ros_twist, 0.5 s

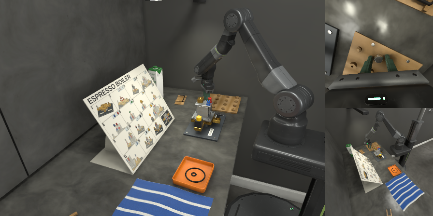R 536 -265 25, 0 0 -100, 63 -77 0, 38. Base. Camera 83 992 664, 47 -75 -46, -86 -51 -4

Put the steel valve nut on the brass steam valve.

twist: {linear: {x: -0.001, y: 0.005, z: 0.034}, angular: {x: 0.00, y: 0.01, z: 0.05}}
gripper: {position: 0.000}
cmd_vel: {linear: {x: 0.000, y: 0.000}, angular: {z: 0.000}}
